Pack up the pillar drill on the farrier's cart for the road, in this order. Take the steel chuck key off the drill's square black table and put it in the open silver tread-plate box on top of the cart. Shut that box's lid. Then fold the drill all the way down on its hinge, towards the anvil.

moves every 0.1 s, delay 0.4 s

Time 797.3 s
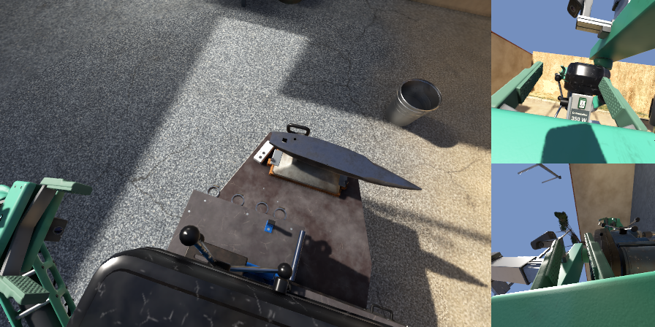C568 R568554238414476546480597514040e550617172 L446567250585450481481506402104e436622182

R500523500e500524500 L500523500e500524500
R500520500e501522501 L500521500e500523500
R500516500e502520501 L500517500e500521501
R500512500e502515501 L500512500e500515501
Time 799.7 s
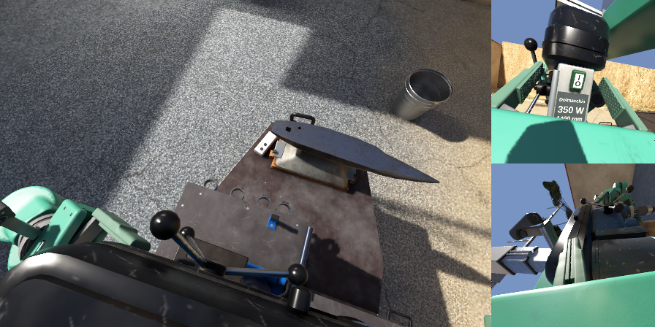C568 R538550233405476517477597508000e541617168 L466559235577450461458506409104e431620171

R499500497 L508500522
R500500501499500501500 L508500523499500500500
R502500507498500502500 L506500519497499501500
R506501516497500503500 L507500522495498502500
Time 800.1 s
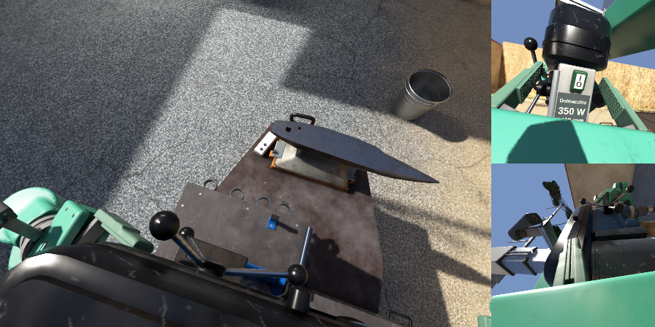C568 R538550233404476517477597508000e541617168 L467559235578450461459506409104e431620170

R508501522496500504500 L508500526494498502500
R510502529494500506500 L510500531492498503500
R511503534493500507500 L511501536491498503500
R513506540491501508500 L513502541489497504500
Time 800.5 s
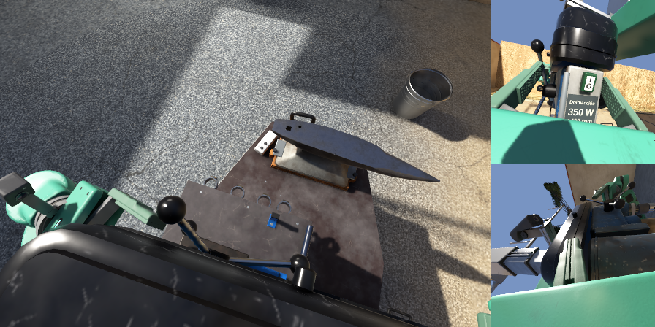C568 R538550234405475518475597506000e540616168 L469559241577450460457504410104e429621177

R515508544490501509500 L515503544488497504500
R516511547489502510500 L514504543487498504500
R516513547489502510500 L514505540486498504500
R516516546488502510500 L513505536485499504500
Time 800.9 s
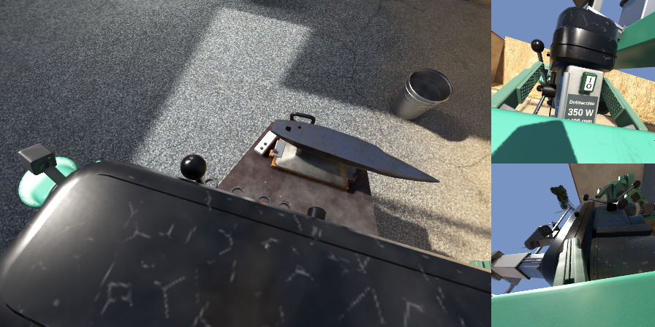C568 R542552245407469521468595497000e543616171 L473558251578448466457493410104e428622183

R516518544488502511500 L512505535485499504500
R516521543488502511500 L512508537485499504500
R515523542488503510500 L513510539485499504500e500496517
R515525541489503510500 L514515541485499504500
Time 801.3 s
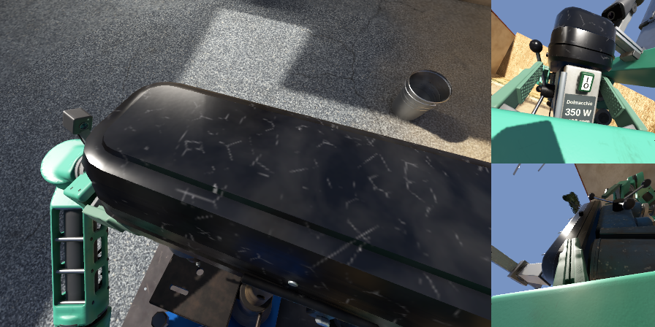C568 R548556264412461528455588484000e548615176 L478560267582447477459475412104e427622191

R514526539490502510500 L515517541485499505500
R514528536490502510500 L514521541486499505500
R513529534490502510500 L514521539486499504500
R512530532490503509500 L513522537486499504500
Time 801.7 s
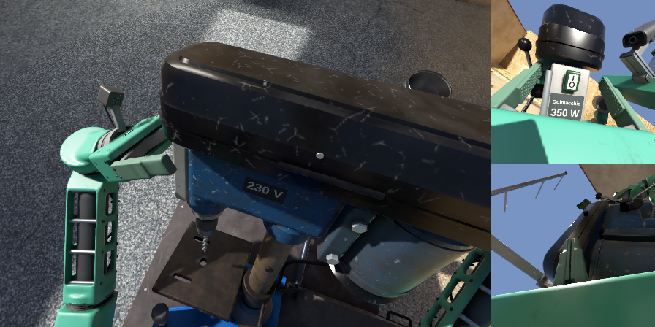C568 R555567283420455540442576471000e551615181 L483564282585448488461456419104e427623197

R512532530491503509500 L512522535486499503500
R512533528491504509500 L511524534486500503500
R511534526491504509500 L511525532487500502500
R510535524491504509500 L510526530487501502500
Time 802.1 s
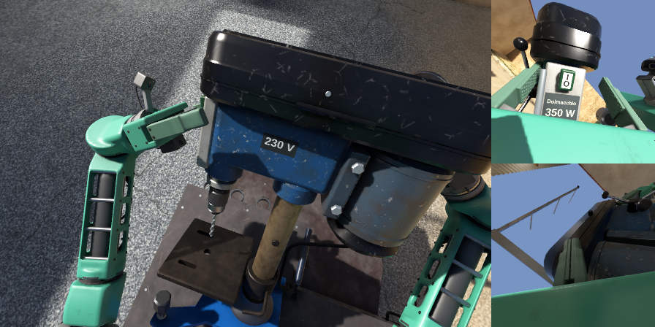C568 R561581301429453553431562462000e554615187 L489573300588452500466438429104e427622206

R510535522491504509500 L509526528487501502500
R509536520491505508500 L508527527487501502500
R509535517491505508500 L508527525488501501500
R508536515492505507500 L507529524488501500500
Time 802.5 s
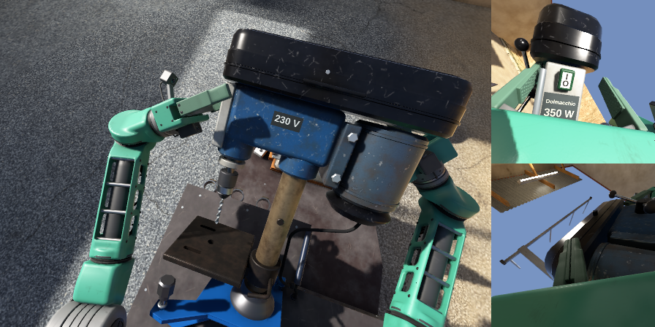C568 R566598316439456566422546458000e556615192 L495586316591460511473422443104e428621214

R508536514492505507500 L506529522488501500500
R507536511492505507500 L506529520488500500500
R506535510493505507500 L505529519488501500500
R506533507494505506500 L504527516489501500500
